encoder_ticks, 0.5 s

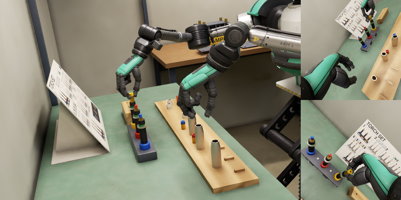R joints 85 29 -67 79 55 -74 35, 647 -90 140, 0 0 -100, 98 20 0, 7, tips 14 36 124, 24 59 125, 6 56 125, -10 41 58, -21 40 53. L joints 86 73 -66 106 90 -67 2, 522 287 180, 0 0 -100, -87 50 0, 23, tips 15 -27 124, 24 -66 126, 7 -65 126, -10 -40 66, -21 -39 59. Torso joints 251. Base. Camera 774 1106 519, -15 -93 -32, -97 20 -12
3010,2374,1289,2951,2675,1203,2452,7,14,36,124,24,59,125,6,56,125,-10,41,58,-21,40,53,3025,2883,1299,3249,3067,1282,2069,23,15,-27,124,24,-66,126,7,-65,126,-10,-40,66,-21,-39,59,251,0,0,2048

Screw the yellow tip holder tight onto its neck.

3054,2161,1258,2750,2457,867,3041,0,16,48,120,23,52,123,6,51,123,-11,42,56,-22,42,51,3025,2881,1298,3247,3066,1282,2068,23,15,-27,124,24,-66,126,7,-65,126,-10,-40,66,-21,-40,58,251,0,0,2048
